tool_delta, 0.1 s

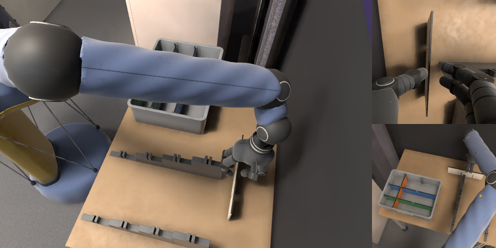R 151 777 337, -16 99 3, -96 -16 23, 23, tips 0 -24 176, 15 22 178, -15 22 178. Base. Camera 928, -1 83 55, 100 2 0

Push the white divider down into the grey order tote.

R500499503501500500499t500500500i500499500m500500500 B500500500
